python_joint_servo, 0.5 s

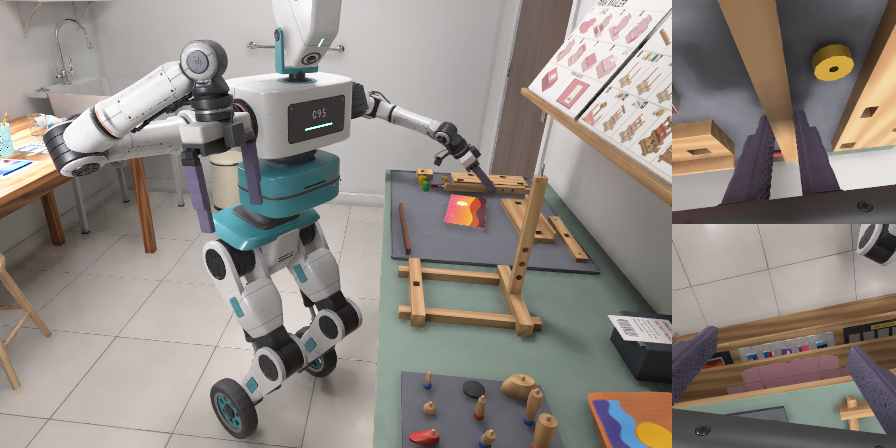R joints 147 88 -109 121 -70 114 -157, 313 -394 1024, 14 3 -99, -26 97 0, 128. L joints 113 123 -124 108 -136 43 -136, 340 690 784, 56 43 -71, -62 79 -1, 20. Torso joints 272. Base. Camera 961 -850 1379, -59 68 -44, 74 67 3
right.servo_j([2.565, 1.535, -1.895, 2.116, -1.220, 1.983, -2.741])
right.gripper.move(0.128)
left.servo_j([1.966, 2.154, -2.170, 1.892, -2.374, 0.744, -2.379])
left.gripper.move(0.020)
torso.move(0.272)
base.move(0.000, 0.000, 0.000)

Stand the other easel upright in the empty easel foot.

right.servo_j([2.566, 1.533, -1.894, 2.114, -1.218, 1.984, -2.741])
left.servo_j([1.953, 2.076, -1.923, 2.069, -2.278, 1.173, -2.221])
left.gripper.move(0.000)
torso.move(0.271)
